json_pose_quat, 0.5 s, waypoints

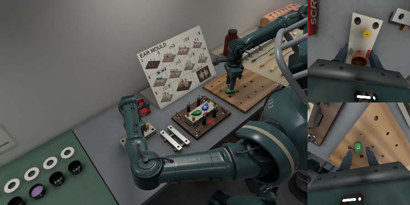R 409 -146 52, 1 0 -100, 82 -57 1, 41. L 490 375 0, 0 -2 -100, -100 1 0, 58. Base. Camera -76 621 751, 63 -39 -67, -60 -79 -10
{"right": {"position": [0.409, -0.146, 0.052], "rotation": [0.002, 0.885, 0.466, 0.002], "gripper": 0.041}, "left": {"position": [0.490, 0.375, 0.000], "rotation": [0.005, 0.705, -0.709, 0.006], "gripper": 0.058}, "base": [0.000, 0.000, 0.000]}

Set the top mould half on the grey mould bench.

{"right": {"position": [0.407, -0.148, 0.030], "rotation": [0.002, 0.891, 0.454, 0.002]}, "left": {"position": [0.489, 0.374, -0.001], "rotation": [0.002, 0.707, -0.707, 0.005], "gripper": 0.073}}
